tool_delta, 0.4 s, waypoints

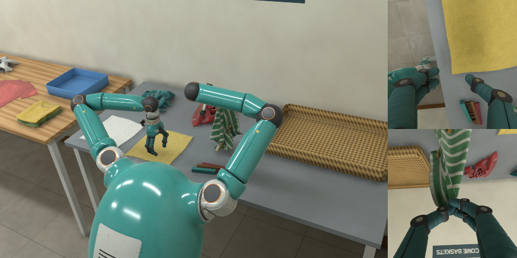R 27 832 1435, 41 57 71, -87 0 50, 0, tips 0 -3 142, 12 2 143, -12 7 145. L -262 1053 1412, 1 100 1, 64 -1 77, 49, tips 0 33 146, 12 -33 147, -12 -33 147. Base. Camera 1153, -5 56 82, 100 10 0

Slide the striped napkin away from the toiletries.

R500500500t500516490i500489494m500484493 L500500500500500500501t500500500i500500500m500500500 B500500500
